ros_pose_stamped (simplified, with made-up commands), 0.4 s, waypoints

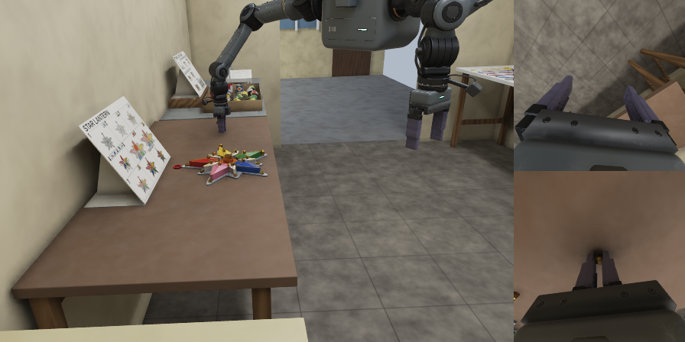R 244 -641 15, 1 0 -100, -75 -66 0, 15. L 300 450 244, 0 0 -100, 100 0 0, 94. Base. Camera 1136 923 545, -53 -75 -39, -81 58 -4
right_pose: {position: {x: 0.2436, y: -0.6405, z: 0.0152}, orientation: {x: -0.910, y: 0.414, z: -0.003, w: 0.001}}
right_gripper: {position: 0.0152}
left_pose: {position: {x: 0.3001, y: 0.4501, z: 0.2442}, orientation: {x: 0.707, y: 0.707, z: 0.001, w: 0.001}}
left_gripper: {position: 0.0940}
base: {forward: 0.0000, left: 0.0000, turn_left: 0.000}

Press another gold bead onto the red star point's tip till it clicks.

right_pose: {position: {x: 0.2551, y: -0.6306, z: 0.0534}, orientation: {x: -0.890, y: 0.455, z: -0.002, w: 0.001}}
right_gripper: {position: 0.0001}
base: {forward: 0.0001, left: 0.0001, turn_left: 0.000}
